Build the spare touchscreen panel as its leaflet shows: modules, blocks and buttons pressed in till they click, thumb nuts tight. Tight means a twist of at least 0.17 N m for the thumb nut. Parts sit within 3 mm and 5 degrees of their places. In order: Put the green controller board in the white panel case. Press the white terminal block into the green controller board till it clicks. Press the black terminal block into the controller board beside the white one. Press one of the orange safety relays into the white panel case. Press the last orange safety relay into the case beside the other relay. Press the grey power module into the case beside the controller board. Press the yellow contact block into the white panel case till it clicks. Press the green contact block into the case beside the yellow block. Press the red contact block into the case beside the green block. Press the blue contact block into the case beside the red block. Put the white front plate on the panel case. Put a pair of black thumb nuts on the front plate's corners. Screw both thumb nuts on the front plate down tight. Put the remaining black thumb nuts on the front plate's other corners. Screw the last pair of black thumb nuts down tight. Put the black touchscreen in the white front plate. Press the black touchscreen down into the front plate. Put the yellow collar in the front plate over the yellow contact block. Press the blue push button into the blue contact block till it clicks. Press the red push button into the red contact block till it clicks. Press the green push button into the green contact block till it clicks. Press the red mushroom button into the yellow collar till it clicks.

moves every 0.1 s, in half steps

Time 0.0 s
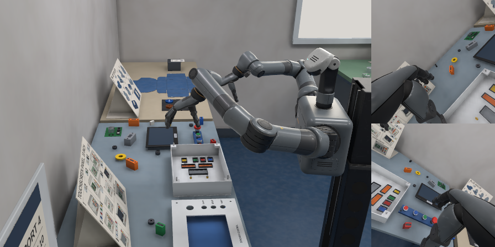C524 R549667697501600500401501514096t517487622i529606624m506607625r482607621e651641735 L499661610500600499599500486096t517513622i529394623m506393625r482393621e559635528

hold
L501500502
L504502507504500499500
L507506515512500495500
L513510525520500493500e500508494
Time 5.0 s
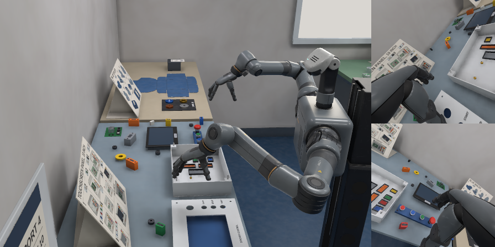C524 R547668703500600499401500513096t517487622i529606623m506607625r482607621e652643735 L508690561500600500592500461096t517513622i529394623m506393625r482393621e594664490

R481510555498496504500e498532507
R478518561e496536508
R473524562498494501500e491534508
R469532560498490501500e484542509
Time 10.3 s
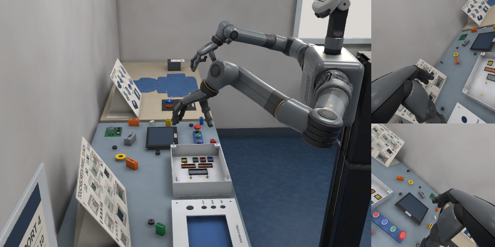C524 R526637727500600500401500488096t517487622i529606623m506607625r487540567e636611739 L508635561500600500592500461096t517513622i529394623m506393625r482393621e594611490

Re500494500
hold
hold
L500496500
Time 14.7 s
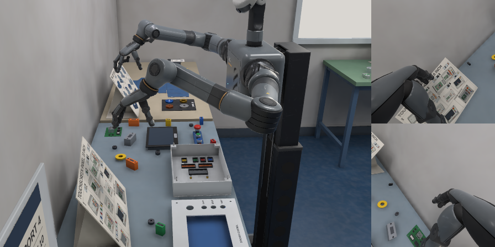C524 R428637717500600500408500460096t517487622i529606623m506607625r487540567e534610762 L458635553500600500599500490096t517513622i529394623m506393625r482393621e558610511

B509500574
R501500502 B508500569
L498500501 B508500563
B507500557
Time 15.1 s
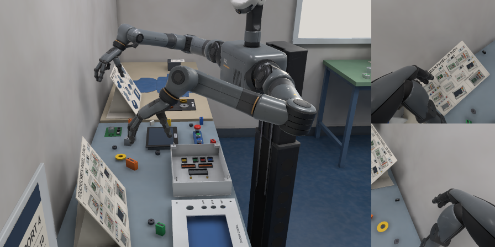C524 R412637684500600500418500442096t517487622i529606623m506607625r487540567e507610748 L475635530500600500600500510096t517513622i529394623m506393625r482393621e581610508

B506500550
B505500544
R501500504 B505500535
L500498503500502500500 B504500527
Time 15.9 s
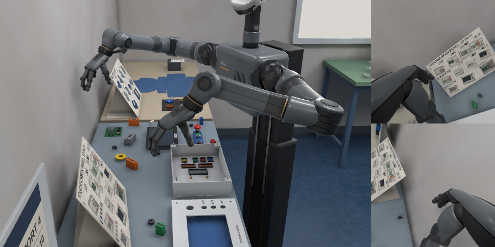C524 R405637657500600500428500430096t517487622i529606623m506607625r487540567e486610733 L490635514500600500597500524096t517513622i529394623m506393625r482393621e601610509

hold
hold
hold
hold
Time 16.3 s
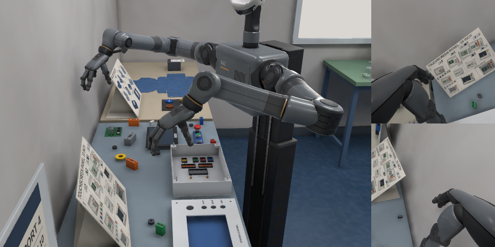C524 R405637658500600500428500430096t517487622i529606623m506607625r487540567e486610733 L490635514500600500597500524096t517513622i529394623m506393625r482393621e601610509

hold
hold
R500516518t500504501i500497501m500496500 B500500500
R498538538t500509502i499491501m500491500
R495560559500504500500t500510501i499489501m500488500
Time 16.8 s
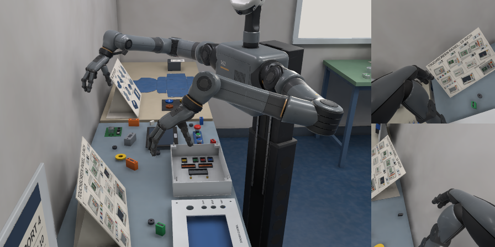C524 R405641662500600500428500431094t517491623i529602625m506603625r487540567e489612735 L490635514500600500597500524096t517513622i529394623m506393625r482393621e601610509

R492574575500510500500t500512501i499488500m500488500
R493580582500518500500t500512500i499489500m500488500
R496580582500524500500t500511500i499489500m500488500
R494580580500526500500t500512500i499488500m500488500
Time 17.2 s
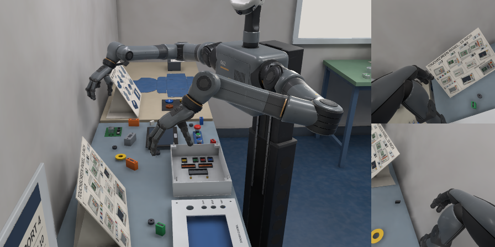C524 R403658680500600500420500440064t517506624i527586625m506587625r487540567e498619740 L490635515500600500597500524096t517513622i529394623m506393625r482393621e601610509

R494580580500526500500t500505500i500498500m500498500r500500499
R494580580500526500500t501518498i499493499m500493498r500500498
R494582580502524499500t500502500i500497500m500496500r500501500
R493582582503524500500t500501500i500498500m500498500
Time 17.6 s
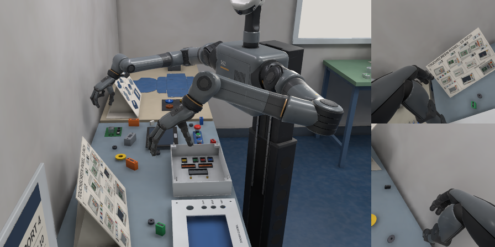C524 R402676697501600499410500457042t518520623i526578624m506579624r487540566e506626742 L490635514500600500597500524096t517513622i529394623m506393625r482393621e601610509

R493580582501526502500i500500501m500499501r500500501
R494578580500526500500
R494580580500526500500i500499500m500499500
R494580580501526502500
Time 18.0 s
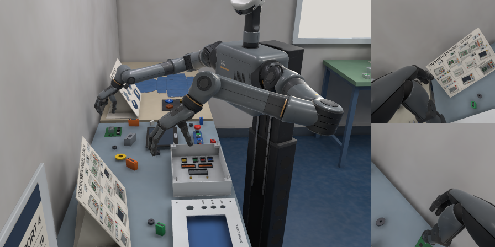C524 R400694716500600499403500476046t517516624i526578625m506578625r487540567e510633741 L490635514500600500597500524096t517513622i529394623m506393625r482393621e601610509

R494580580501524502500
R493580579500520500500
R492576577500514500500
R493562563
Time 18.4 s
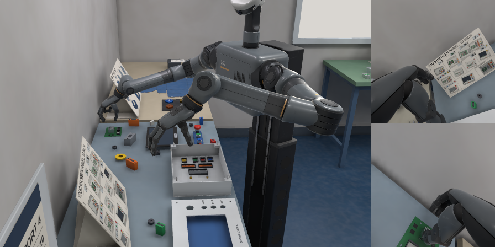C524 R399712733501600499400501491045t517516624i526578625m506578624r487540567e509640738 L490635515500600500597500524096t517513622i529394623m506393625r482393621e601610509

R496542545501502502500
R498520523
R500506506
hold
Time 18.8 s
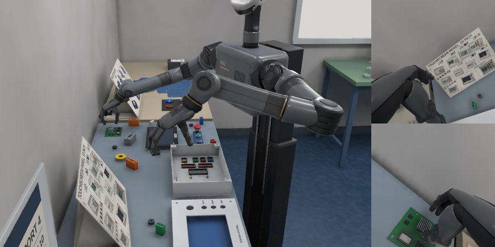C524 R399718740500600500400500491045t517516624i526578625m506578624r487540567e507642736 L490635515500600500597500524096t517513622i529394623m506393625r482393621e601610509

hold
hold
hold
R501514502
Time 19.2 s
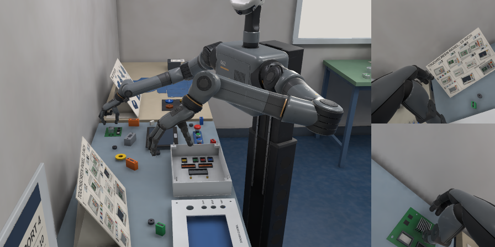C524 R399718740500600500400500491045t517516624i526578625m506578624r487540567e507642736 L490635515500600500597500524096t517513622i529394623m506393625r482393621e601610509

R503530500
R503536500
R501534502t500503500i500497500m500498500
R501528502t500508500i499491500m500492500
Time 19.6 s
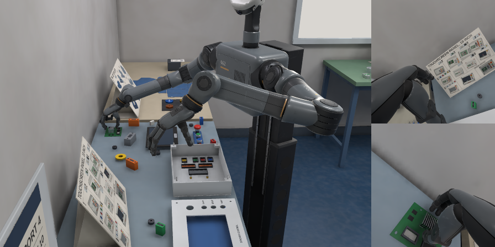C524 R399726740500600500400500491043t517517624i526576625m506577624r487540567e505645733 L490635515500600500597500524096t517513622i529394623m506393625r482393621e601610509

R501518502t500505500i499494500m500494500
Rt500511498i500495499m500495499r500500499
R502502499t500501500i500497500m500499500r500500499
Rt500503500i500496500m500496500r500500501
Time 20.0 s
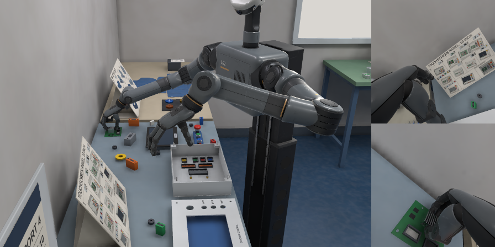C524 R399727740500600500400500491029t517524623i526570625m506571624r487540566e505646732 L490635514500600500597500524096t517513622i529394623m506393625r482393621e601610509

R500500500t500496501i500501500r500500501
Rm500496500
Rt501515497i499492498m500495498r500500498
R500492500t502529491i499484496m500489496r500500497
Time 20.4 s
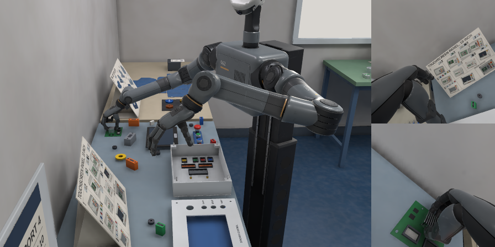C524 R399727740500600500400500491025t517525623i525567624m506567624r487540566e505646732 L490635514500600500597500524096t517513622i529394623m506393625r482393621e601610509

R500482500t503535487i498481495m500486494r500500497
R500474500t503530489i499484495m500487494r500500497
R501472502t504527491m500486495r500500497
R500480500500498500500t504523492i499486496m500489496r500500497e505484512
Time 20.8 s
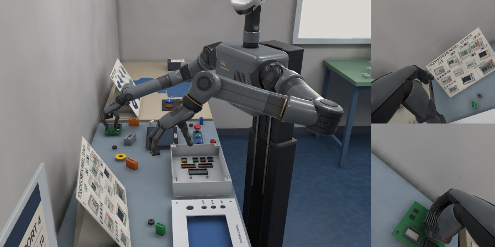C524 R399722740500600500400500491024t516526623i525567624m506567624r487540562e506644734 L490635515500600500597500524096t517513622i529394623m506393625r482393621e601610509

Rt503520494i499488497m500491497r500500497
R500500500500500500500t502517496i499490498m500493498r500500497
Rt502514496i499491498m500494498
Rt502512497i499492498m500495498r500501498
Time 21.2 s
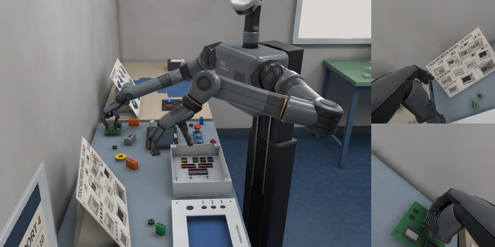C524 R399722740500600500400500491025t517526623i525567625m506567624r487540559e506643735 L490635515500600500597500524096t517513622i529394623m506393625r482393621e601610509

R502494499t502510498i499494498m500497499r500501498
R502478499t502509498m500496498
R500456500t502510498r500501499
R500430500t501512497i499493498m500495498
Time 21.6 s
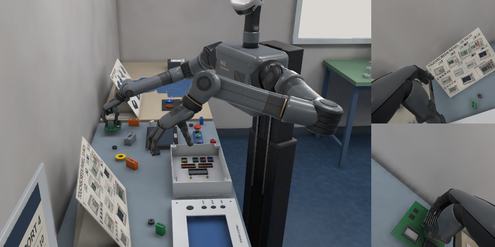C524 R399715740500600500400500491025t517525623i525567624m506567624r487542557e508641737 L490635515500600500597500524096t517513622i529394623m506393625r482393621e601610509

R500416500t501515496i499492498m500494498r500501499
R500438500t501517496i499491498
R500470500t502518496i499490498m500493498
hold
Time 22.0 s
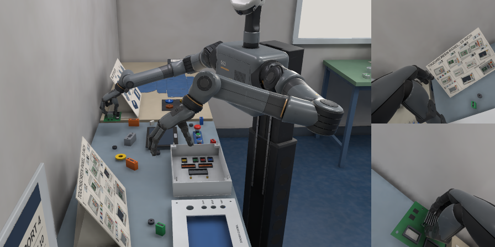C524 R399704740500600500400500491025t517526623i525567625m506567624r486542556e510635741 L490635514500600500597500524096t517513622i529394623m506393625r482393621e601610509

Rt502517496
R500500500t502515496i499491497m500493498
Rt502513497i499492498m500494498
Rt502511497i499493498m500495498
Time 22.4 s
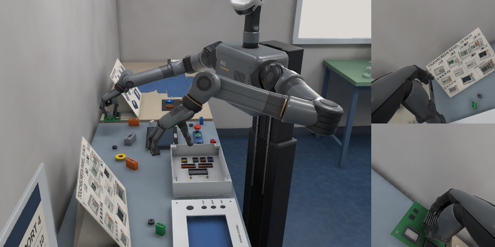C524 R399704740500600500400500491025t517525624i525567625m506567624r486542556e510635741 L490635515500600500597500524096t517513622i529394623m506393625r482393621e601610509

Rt502511498m500496499
Rt501510498i499494499 B496500500
Rt501511498 B486500500
B477500500
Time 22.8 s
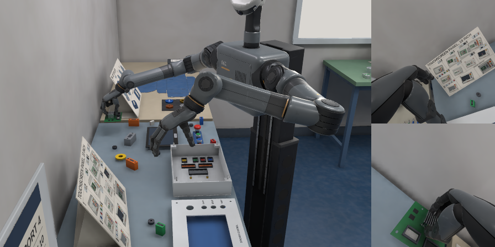C524 R401705741500600500400500490025t517525624i525567625m506567624r486542556e512635742 L493636515501600500597499525096t517513622i529394623m506393625r482393621e603610510

B477500498
Rt501509498
Rt501508498m500497499
Ri500495498
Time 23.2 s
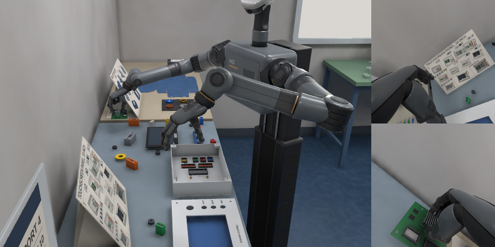C524 R408704745499600500400499491026t517524624i525567625m506567624r486542556e518635745 L498635520500600500597500524096t517513622i529394623m506393625r482393621e608610513

Rt501508498
Rt501509498
Rt501512497i499493498m500496498
Rt502516496i499491498m500494498
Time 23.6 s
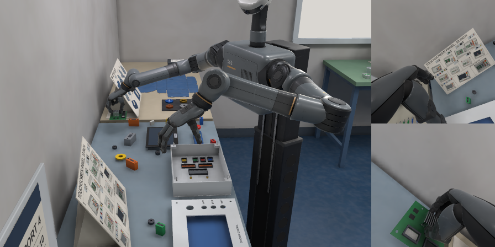C524 R407704744500600500400500491025t517525623i525567624m506567624r486542556e517635745 L498635519500600500597500524096t517513622i529394623m506393625r482393621e608610513

Rt502517496m500493498
Rt502517496i499490498
hold
R505498496t502515496
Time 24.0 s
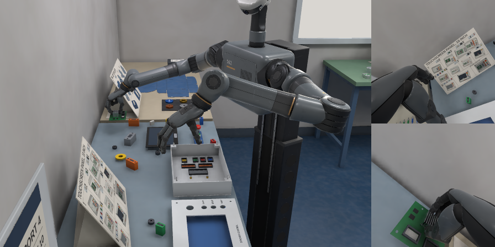C524 R406704744500600500400500491025t517525623i525567625m506567624r486542556e517635745 L497636518500600500597500524096t517513622i529394623m506393625r482393621e608610513

R520496480t501514497i499491498m500494498
R536496459t501512498i499492498m500495499
R554498431t501511498i499493498m500496499
R568498409t502510498i500494498m500497499
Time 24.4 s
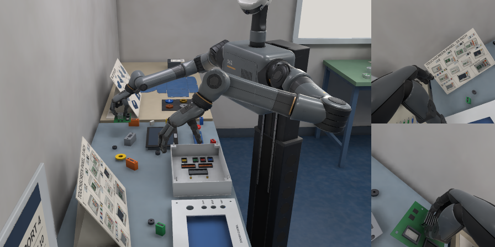C524 R416704732500600500400500491025t517524624i525566625m506567625r486542556e525635747 L497635519500600500597500524096t517513622i529394623m506393625r482393621e608610513

R575496403t502509498i500495498m500498499
R577496402t501508499i500495499
R577498402
R577498402499500498500t501510498i500494499m500496499
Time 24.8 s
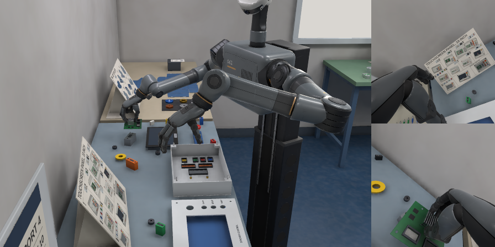C524 R433703711499600500400499491026t517524624i525567625m506567624r486542556e538641747 L497635519500600500597500524096t517513622i529394623m506393625r482393621e608610513

R575498403m500497499
R575498403497500500500t501508498
R575498403t501507498i500495498m500498499
R577496402r500500501e529526478
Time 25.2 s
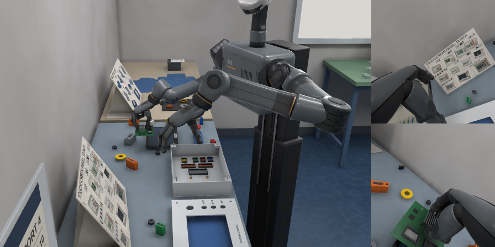C524 R450702689499600499400498492026t517524624i525566624m506567624r486542556e548648742 L497635519500600500597500524096t517513622i529394623m506393625r482393621e608610513

R575496403499500498500i500495499e523524478
R575498403t501512498i500493499m500496499e519530473
R575498403t502517496i499491498m500494498e517534470
R575496403499500498500e511534467
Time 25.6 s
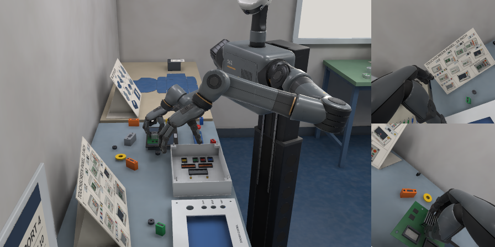C524 R466701668499600499400499492025t517525624i525566625m506567624r486542557e553655737 L497635519500600500597500524096t517513622i529394623m506393625r482393621e608610513

R575496403i499490497m500493498e508536462
R575498403t501514497i499491498m500494498r500500499e505540456
R577498405497500500500t501513497i499492498e504540449
R575496403t501512498m500495499e503542445
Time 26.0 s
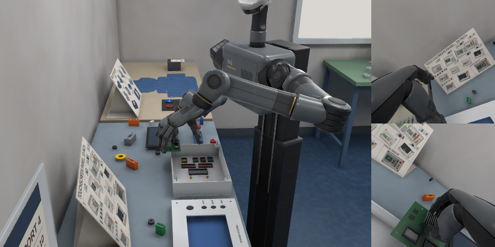C524 R483700646498600498400498493025t517525624i525566625m506567624r486542556e555663727 L497635519500600500597500524096t517513622i529394623m506393625r482393621e608610513

R575496403t501511498i499493498m500496499e501542436
R575496403500502500500t501510498e503540429
R575496403t501509498i500494498m500498499e507536424
R575498403499500498500t501508498i500495499e510532421
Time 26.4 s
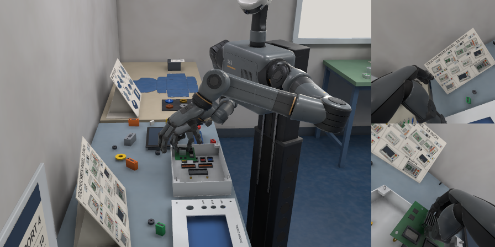C524 R500699624497600498400497495026t517524624i525566625m506567624r486542556e556672711 L497635519500600500597500524096t517513622i529394623m506393625r482393621e608610513

R577502405r500500501e513526422
R572514408t502509498m500497499e512518427
R556550430t502510498i500493498m500496499e508510454
R535584455t502511498e503504482
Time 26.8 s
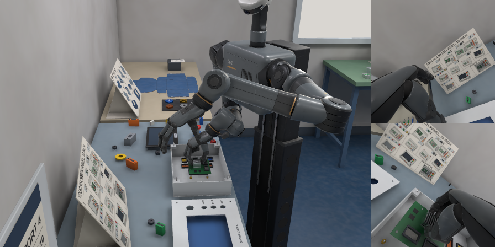C524 R514706607498600498400497494025t517524624i525566625m506567624r486542557e558676696 L497636518500600500597500524096t517513622i529394623m506393625r482393621e608610513

R517586480t501511498e498500501
R503566497r500500499e495498509
R498538504
hold
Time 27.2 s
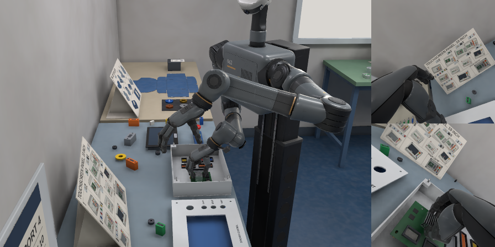C524 R516718605498600497400498494025t517524624i525566625m506567624r486542556e558676696 L497635519500600500597500524096t517513622i529394623m506393625r482393621e608610513

hold
hold
R497506503500500497500
R494510505502498496500t501510498
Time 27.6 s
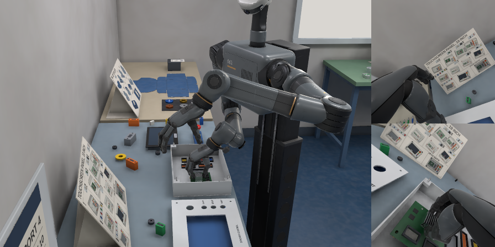C524 R515719605499600497400499494025t517524624i525566625m506567624r486542556e558676697 L497635518500600500597500524096t517513622i529394623m506393625r482393621e608610513

R495512504
R498510501
R500510500
R500510500
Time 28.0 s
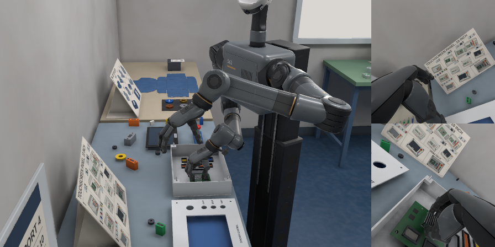C524 R515721606500600498400500493025t517524624i525566625m506567624r486542556e557676697 L497635519500600500597500524096t517513622i529394623m506393625r482393621e608610513

R500506500
hold
hold
R500504500
R500508500t501508499i500495499m500498499
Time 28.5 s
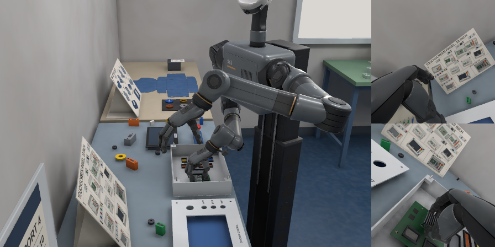C524 R515722606500600498400500493025t517524624i525566625m506567624r486542556e557676697 L497635519500600500597500524096t517513622i529394623m506393625r482393621e608610513

Rt500503500i500498500m500499500
Rt500499500i500501500m500501500
Rt500499500i500501500m500502500
Rt500498500i500502500m500502500
Rt500498500i500503500m500503500
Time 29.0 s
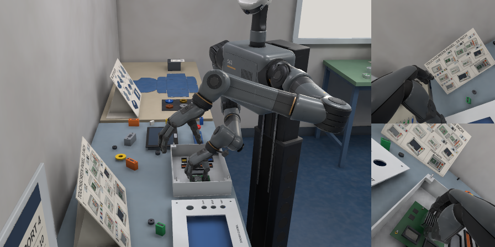C524 R515723606500600498400500493030t517522624i525568625m506569625r486542556e557676697 L497635519500600500597500524096t517513622i529394623m506393625r482393621e608610513

Rt500495500i501506500m500505500r500499502
Rt500497500m500505500r500499505
Rt500499500r500499505
Rr500499506
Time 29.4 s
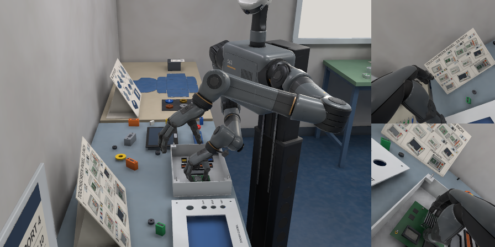C524 R515723606500600498400500493038t517519624i526574625m506574625r487541561e557676697 L497635519500600500597500524096t517513622i529394623m506393625r482393621e608610513

Rr500499505
Rr500499505
hold
R500492500
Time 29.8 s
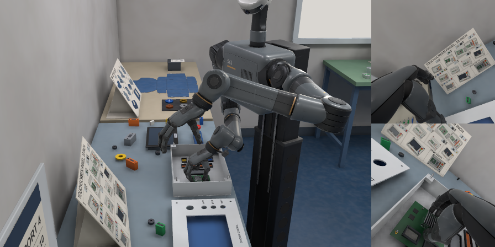C524 R515723606500600498400500493038t517519624i526574625m506574625r487540567e557676697 L497635519500600500597500524096t517513622i529394623m506393625r482393621e608610513

R500482500
R500468500
R500452500500502500500
R500422503501506502500
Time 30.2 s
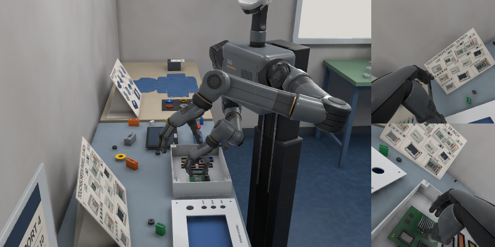C524 R515714606500600498400500495038t517519624i526574625m506574625r487540567e558676696 L497635519500600500597500524096t517513622i529394623m506393625r482393621e608610513

R498400510501510502500t500505500i500496500m500497500e512502477
R487410537502514499500t500505499i500497500m500498500e509500498
R474436569502514499500t501515496i499492498m500493498r500501498
R465472592500514500500t500502500i500499500m500499500r500501500
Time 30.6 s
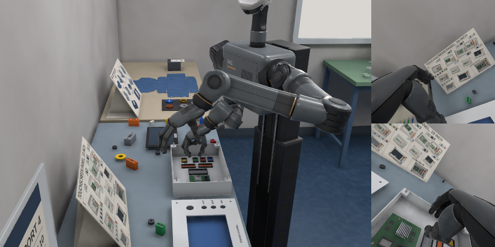C524 R511697616500600498400500504023t517529622i525568624m506569624r487540566e561675697 L497636518500600500597500524096t517513622i529394623m506393625r482393621e608610513

R461500606500516500500t501508498i500495499m500496499r500500499
R459512610500516500500t499495502i500502501m500500501r500500501
R458516608501514502500e511460588
R459516607501514502500r500500501e510454583
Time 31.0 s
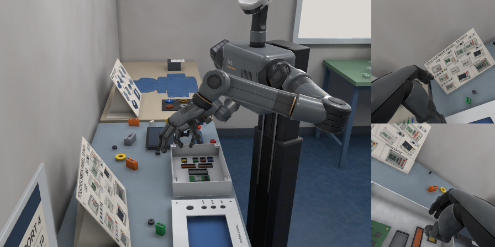C524 R501700641500600498401500516026t517526624i526569625m506569624r487541566e564668715 L497635519500600500597500524096t517513622i529394623m506393625r482393621e608610513

R459514607501514502500t500498500e516446575
R458514608503514500500e520442567
R459516607502514499500e520440559
R459516607500516500500e522440552
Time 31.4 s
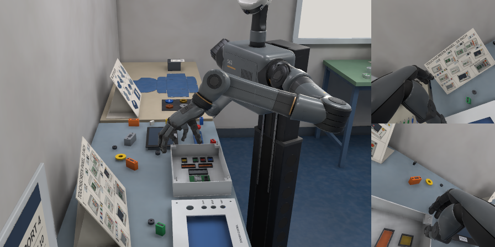C524 R492703665501600498403501526028t517525624i526569625m506569625r487540567e568655731 L497635519500600500597500524096t517513622i529394623m506393625r482393621e608610513

R459514610501516502500e522444542
R458514608501514502500e521448535
R459516607501514502500e518454524
R461516609501516502500e515462518
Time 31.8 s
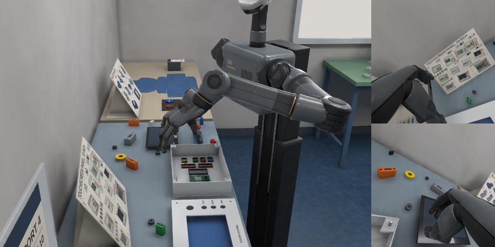C524 R483706688500600498407501537028t517525624i526569625m506569625r487540567e572643739 L497635519500600500597500524096t517513622i529394623m506393625r482393621e608610513

R459516610501516502500e510470515
R459516610503514500500e503478513
R461516609503514500500e499482511
R458516608501514502500e492488509
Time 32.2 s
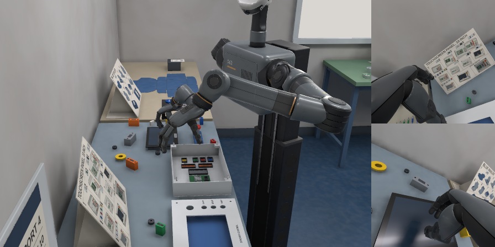C524 R474710713500600499411501546028t517525624i526569625m506569625r487540567e573638742 L497635519500600500597500524096t517513622i529394623m506393625r482393621e608610513

R458514608501516502500e488492510
R461514609501516502500e482494510
R461516609500514500500e478498511
R459514607503514500500e471500512
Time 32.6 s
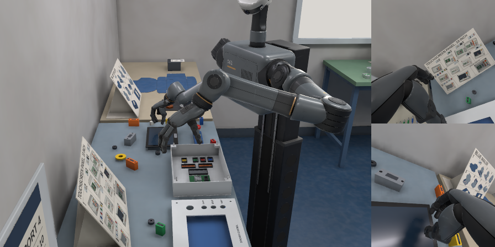C524 R465714737500600499417501556028t517525624i526569625m506569625r487540567e569636745 L497635519500600500597500524096t517513622i529394623m506393625r482393621e608610513

R458514606503514500500e465502511
R459514607501514502500e462502511
R461514603501514502500
R469510584500512500500
